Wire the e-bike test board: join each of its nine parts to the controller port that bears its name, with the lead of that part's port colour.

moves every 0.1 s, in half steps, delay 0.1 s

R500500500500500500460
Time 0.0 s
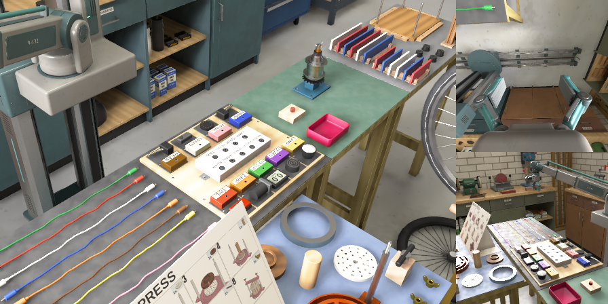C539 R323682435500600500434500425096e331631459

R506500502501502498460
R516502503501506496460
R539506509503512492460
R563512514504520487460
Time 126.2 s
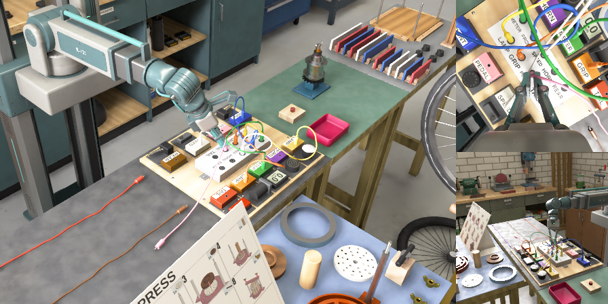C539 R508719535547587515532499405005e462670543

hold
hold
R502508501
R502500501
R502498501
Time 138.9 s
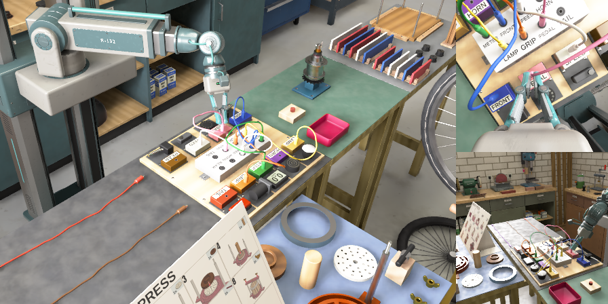C539 R507721565516588455405501468005e473671595

hold
hold
hold
R500498500500500500514
hold
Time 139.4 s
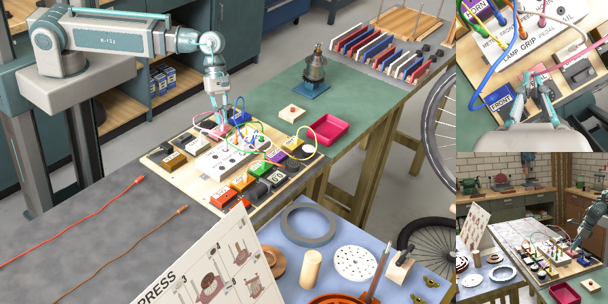C539 R507721565516588456405501468005e473671594

hold
hold
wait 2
R499494504
R497486508
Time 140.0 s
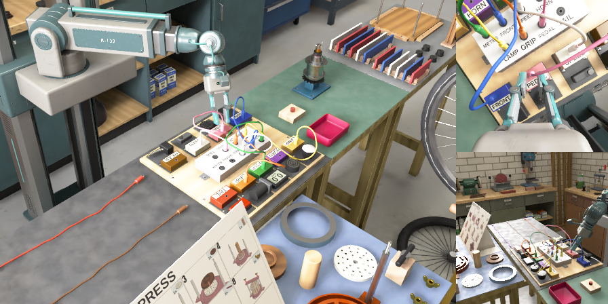C539 R507720565516588456405501468020e474671594

R493470515
R490450524
R487428538
R484408547
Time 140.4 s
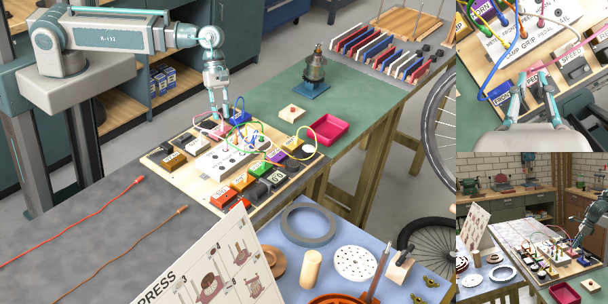C539 R506716567516588456405501468020e472667596

R482392555
R478382560
R477376562
R477376562
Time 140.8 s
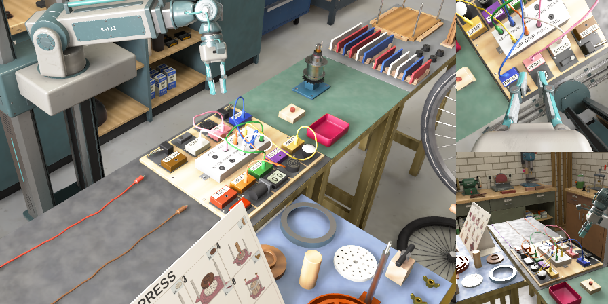C539 R503697576516588456405501468020e470653604

R481382551502502501500
R485394527506504500500
R492416487515508499500
R498442442525514495500
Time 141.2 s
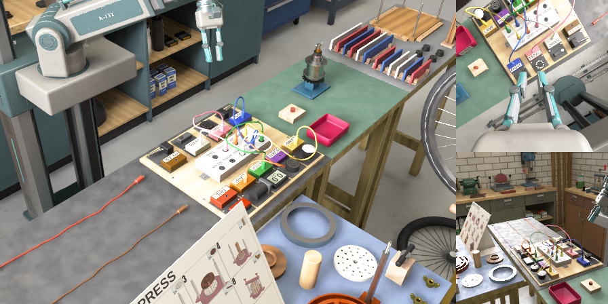C539 R500676586516589457405502468020e467636610

R505466403533518494500
R510484375538520494500
R513492359540520492500
R513496351540520492500
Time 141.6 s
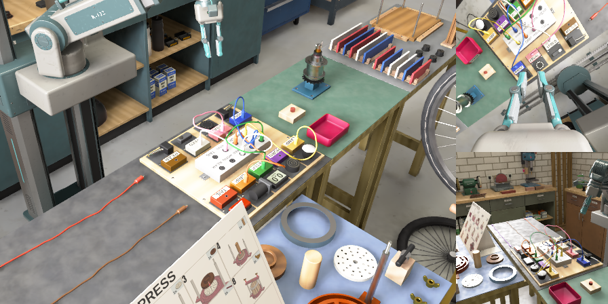C539 R500668572515595472403509479020e469626592

R512498348541522490500
R513500346543522491500
R511500346543522491500
R511502346542522493500
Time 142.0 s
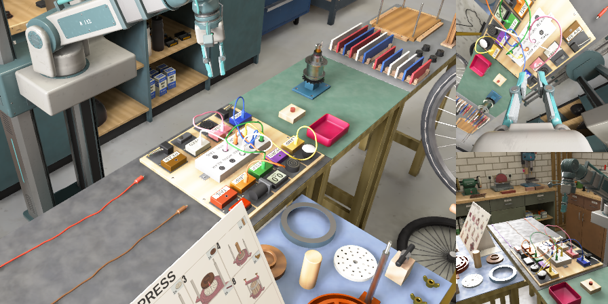C539 R502668545518598496402518495020e472623558

R509508351542522493500
R508522355542522493500
R503540364543522491500
R500564372543524491500
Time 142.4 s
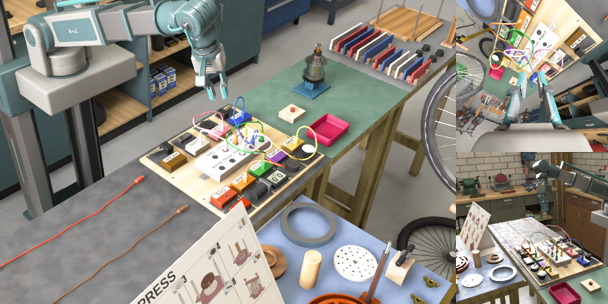C539 R504669518524595520403521514020e473624523

R495582380543524491500
R493596386542522493500
R492604390542522493500
R491608392542522493500
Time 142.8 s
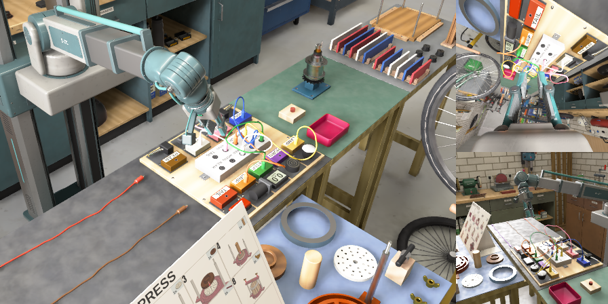C539 R503683496533585541408520533020e470640492

R491608392541522490500
R489608391543522491500
R491608394542522493500
R490608396542522493500
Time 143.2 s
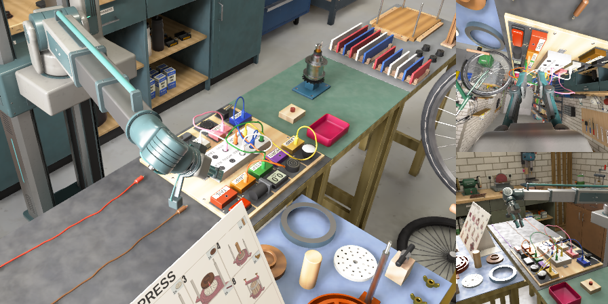C539 R502702477544570556414514549020e464663466

R491602405538520494500
R491590417532518494500
R495570439525514495500
R496548461516510497500
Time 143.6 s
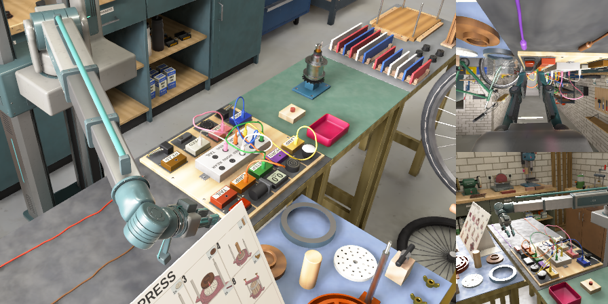C539 R500720459554553566421503562020e459688445

R498528480
hold
hold
R500500500500500500500
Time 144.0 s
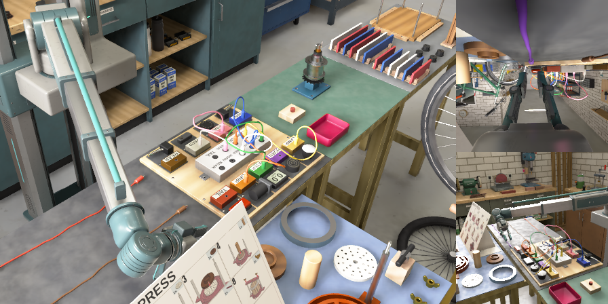C539 R500727454557547567424500565020e457697439

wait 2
R505506504
R510512509
R514520515
R517526518
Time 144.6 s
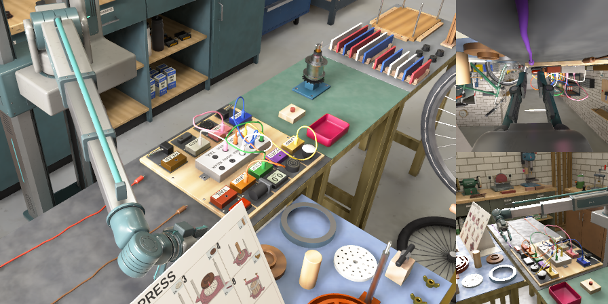C539 R500728455557547567424500565020e457698439

R514526515
R511524510
R504518506
R503512503
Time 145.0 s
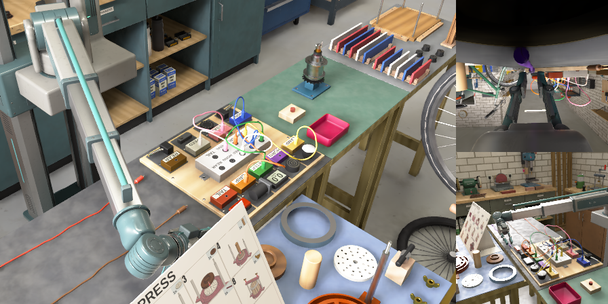C539 R503732458557547567424500565020e460701442

hold
R500502500
R500502500500500500480
hold
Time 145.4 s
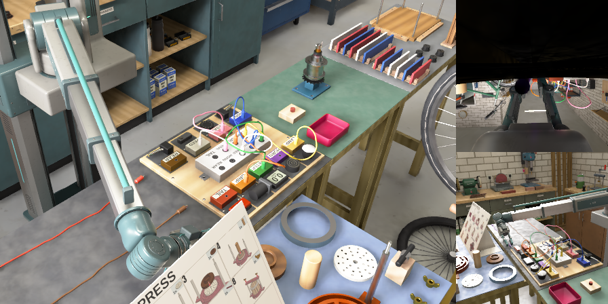C539 R503734458557547567424500565020e460703442

R500500500
hold
hold
hold
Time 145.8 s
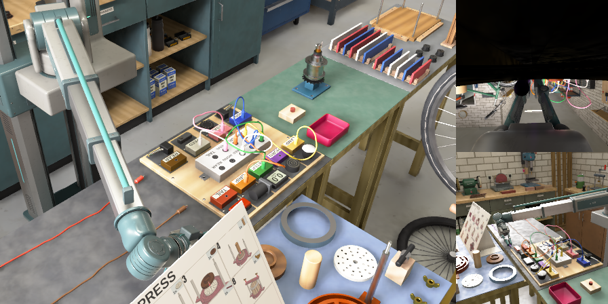C539 R503734458557547567424500565006e460703442

hold
hold
R500494500498500499500
R501484503496498499500
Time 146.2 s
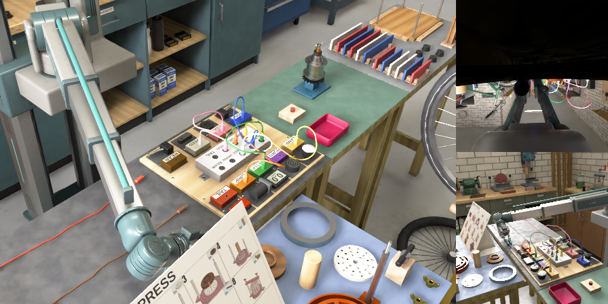C539 R503734458557547567424500565005e460703442

R503468509488490498500
R507454517478482495500
R510442527466472493500
R512436535457464490500
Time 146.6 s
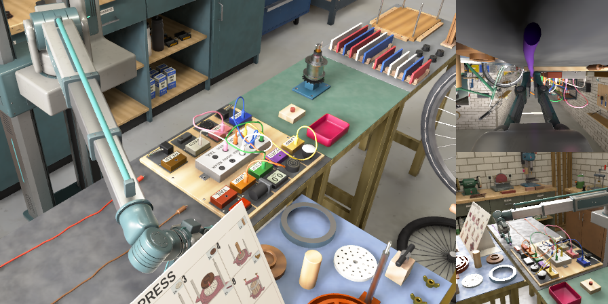C539 R504729459555551567421505561005e462697444

R513430542451460490500
R515430545449458489500
R515430549447456489500
R515430549447456489500
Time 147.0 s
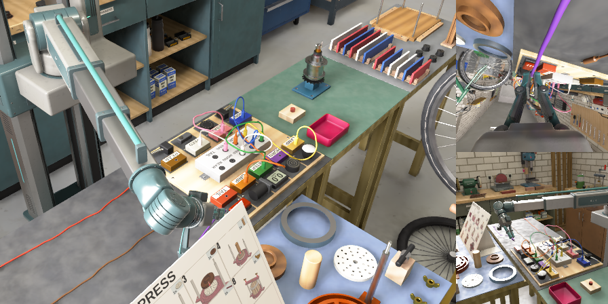C539 R506717466544566561411524538005e469679453

R514430553447456489500
R512430552447456489500
R511432556447456489500
R511434556447456489500
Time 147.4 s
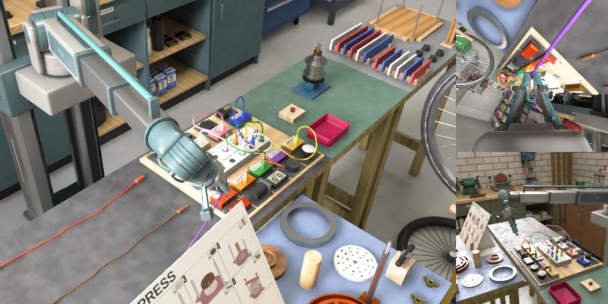C539 R509705475534582547407537502005e475660469

R510436558445456488500
R512438561444458490500
R515444564447458489500
R520452566447456489500
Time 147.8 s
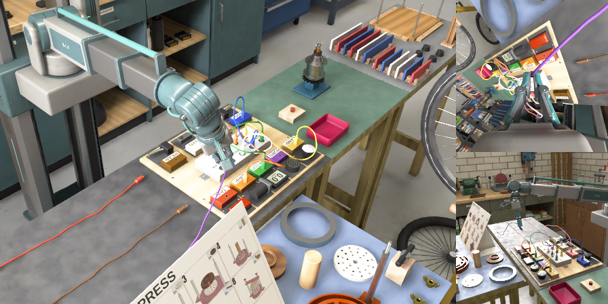C539 R511693485529592526414537464005e478645490

R528462568447456489500
R533470572447456489500
R534476574447458489500
R533486574449458489500
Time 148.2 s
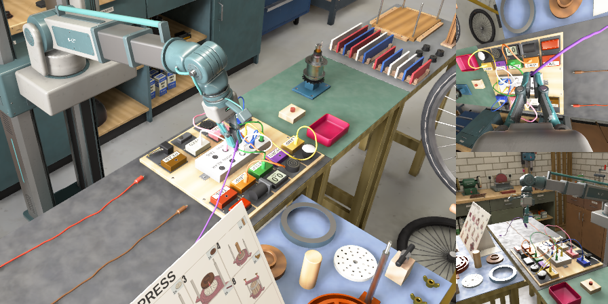C539 R515685497532595503431525432005e480638513

R525502571453462491500
R515524568461468491500
R500556565473478493500
R484584562485486495500
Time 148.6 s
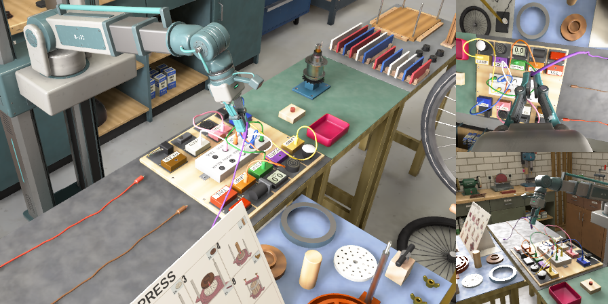C539 R520685510539591484450506413005e479640534

R472604558492494497500
R467610555
R470600545
R476584534
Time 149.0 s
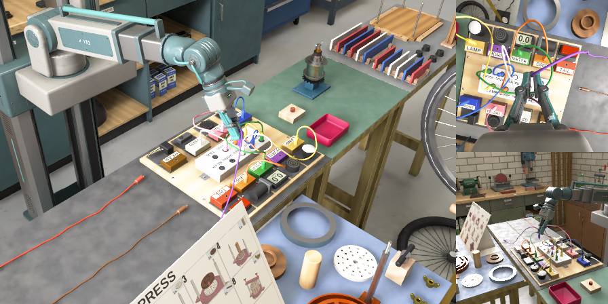C539 R516702521542588479456500410005e472656547

R485558520
R492534510
R496516505
hold
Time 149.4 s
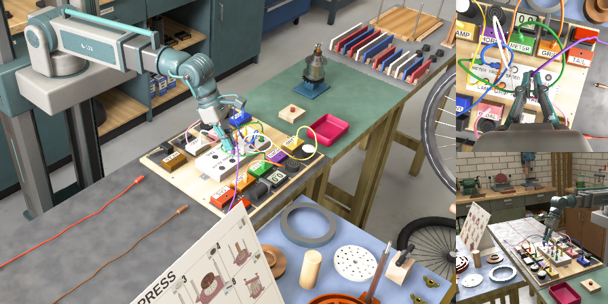C539 R513714525542588479456500410005e468665551

hold
hold
R502502501498500499500
R502506501496500499500
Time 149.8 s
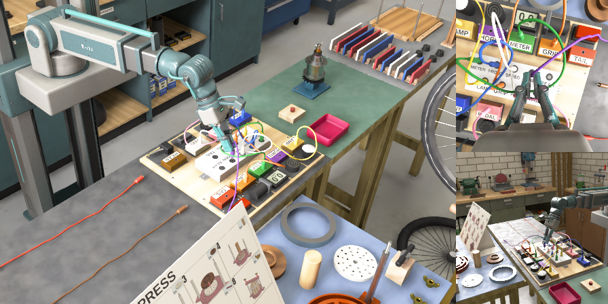C539 R513715526542588479456500410005e468666551

R502512501
R502516501
R500520500
R500522500
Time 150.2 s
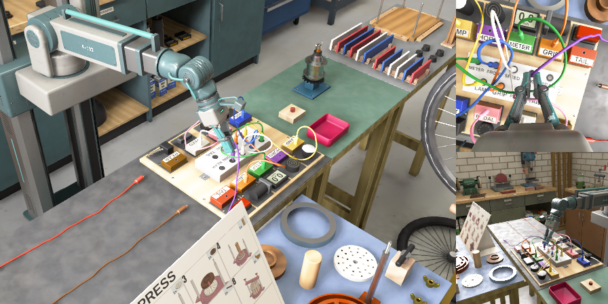C539 R513716526542588478456499410005e468668552

R500524500
R501526498
R503524499
R503522499
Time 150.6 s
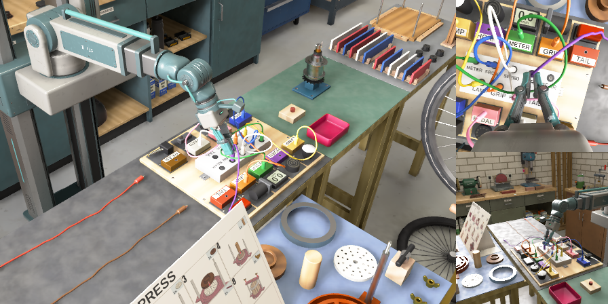C539 R513718526544587477456499410005e468669552

hold
hold
R502508501
R502500501
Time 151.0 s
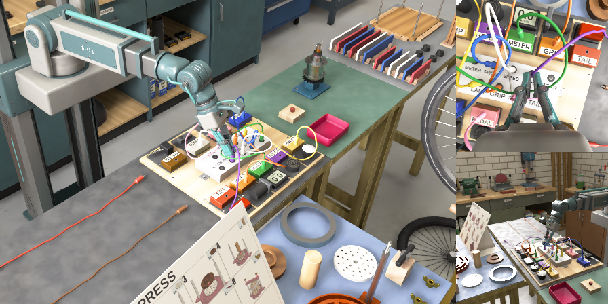C539 R513719526543587477456499410005e468670552

R502498501
hold
R500496500
hold
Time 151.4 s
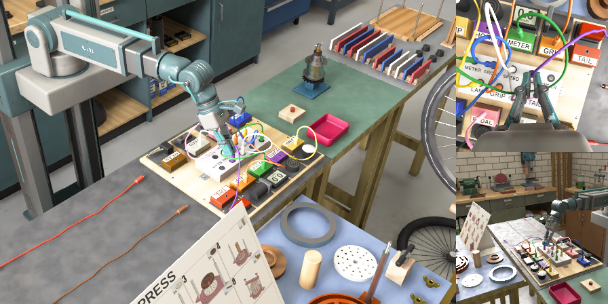C539 R513719526542588478456499410005e468670552

hold
R500500500
hold
hold
hold
R500500500500500500514
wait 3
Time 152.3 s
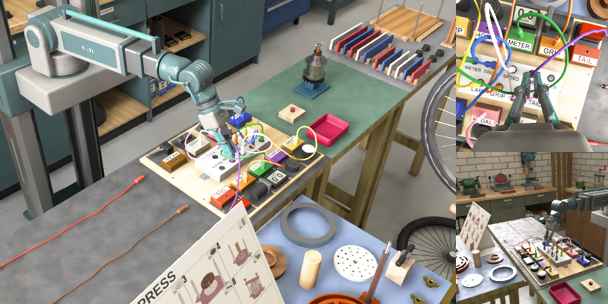C539 R513719526542588478456499410010e468669552

hold
hold
R499496502
R494486504
R487472506
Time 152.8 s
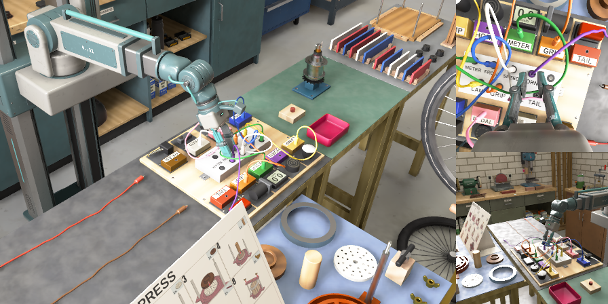C539 R513718526542588478456499410020e468669552

R477452511499498502500
R469430517497494508500
R458408524495488515500
R454394525492482523500
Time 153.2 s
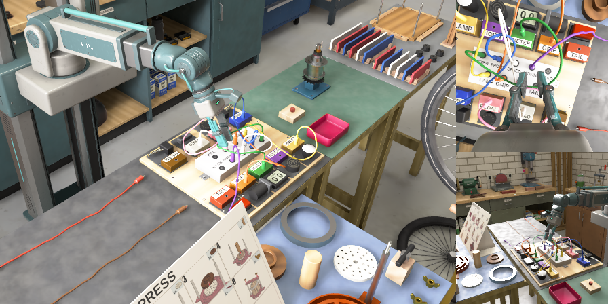C539 R509709528540589478458497409020e465663554

R456386519491476533500
R463390503489470541500
R477404474489466547500
R491422438488464549500
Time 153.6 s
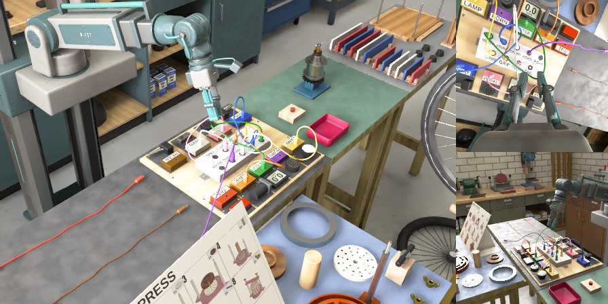C539 R502689531525594478474485405020e466645556

R513444403488462549500
R527460378488462549500
R533468368488464549500
R529482366486464548500
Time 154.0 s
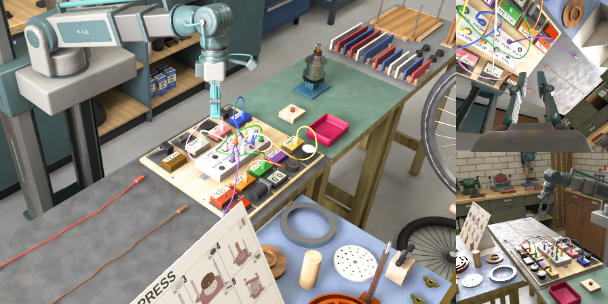C539 R503679514503597474502474403020e480633544

R521502372486464548500
R510530381486464548500
R498560390487464546500
R488584397487464546500
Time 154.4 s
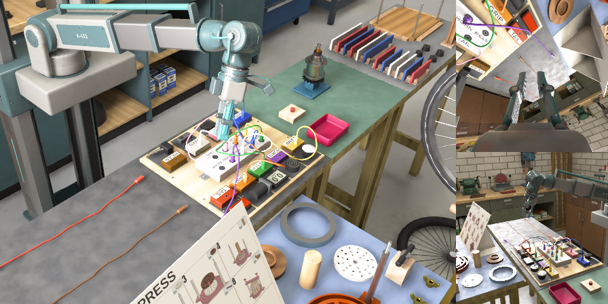C539 R507681491481592465531472409020e496633527

R482600401486464548500
R479608405486464548500
R476612406487462546500
R474612407487462546500
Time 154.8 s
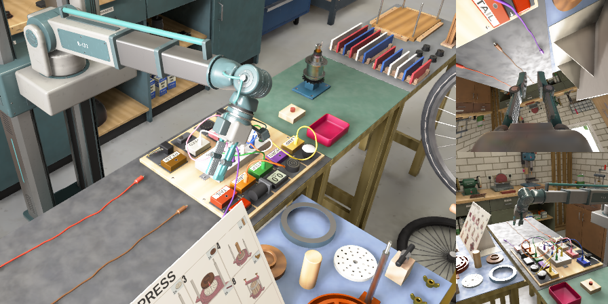C539 R504698474465581453558479421020e504652517

R474612407487464546500
R476606414488466544500
R480594426488470536500
R483576444491476527500
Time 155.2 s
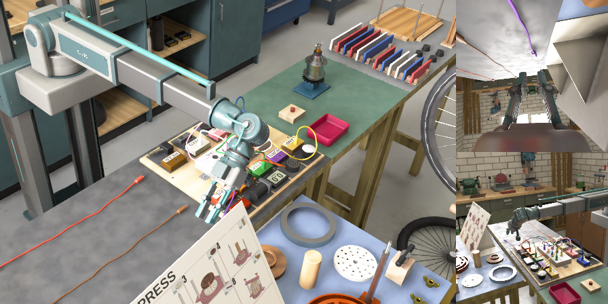C539 R499717457456566439577493437020e505676509

R488554465494484517500
R494532481497492509500
R498514493499496504500
hold
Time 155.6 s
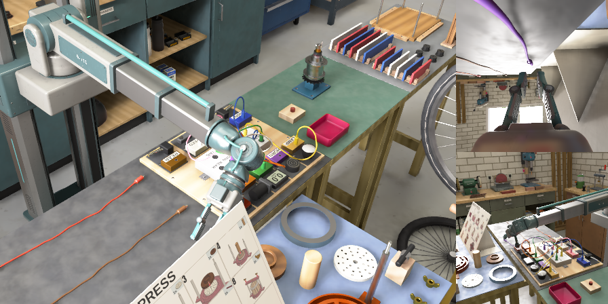C539 R497726451455559433583500444020e504690506

hold
hold
R495506496500496500500
R490514492500492500500
R482522486500488500500
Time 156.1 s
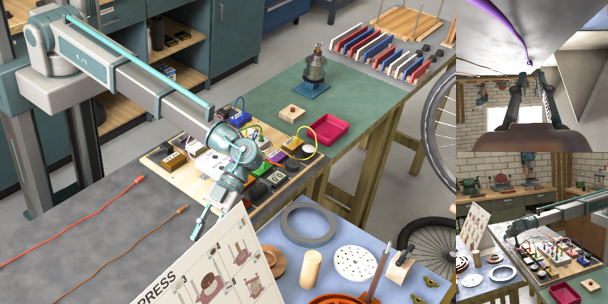C539 R497726451456559432584500445020e504690506

R478526482500486500500
R480526483500488500500
R487524489
R496520494
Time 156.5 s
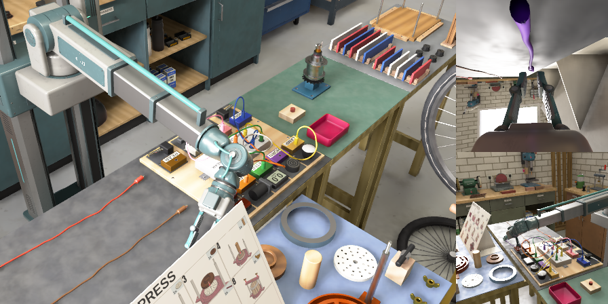C539 R494731448461559429587500451020e498694505

R499514497
hold
hold
R500500500500500500480
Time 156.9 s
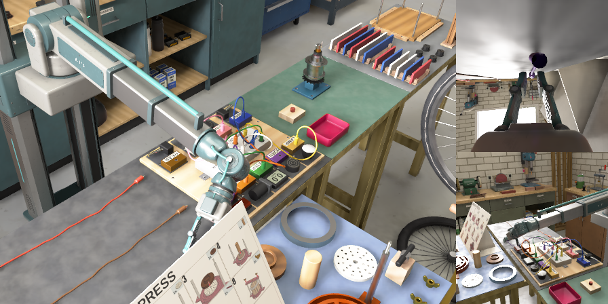C539 R493734447461559429588500453020e497696505

hold
hold
hold
hold
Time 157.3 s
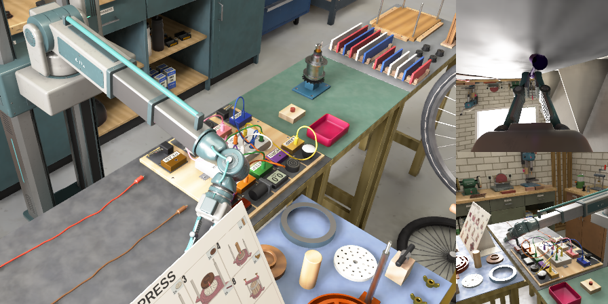C539 R493733447461558429588500453006e497697505

hold
hold
hold
hold
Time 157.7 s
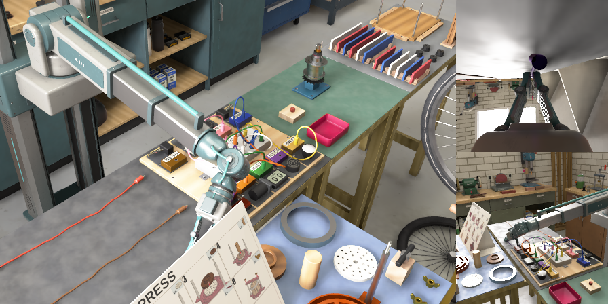C539 R493733447461558429588500453005e497696505

hold
R501492503501500498500
R504480506501502496500
R512456514501508490500
R520434528501514484500
R534410543502522473500
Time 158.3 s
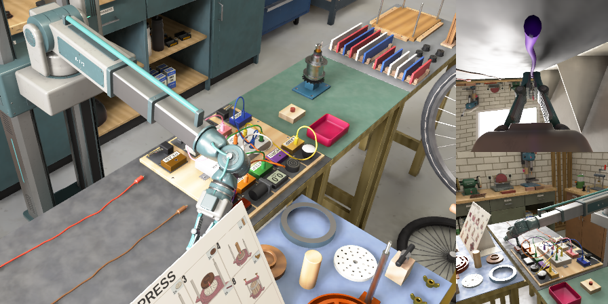C539 R494730448462560429587498451005e497693505

R543392556502530467500
R549382562502534463500
R552378566502536461500
R551378567501536458500
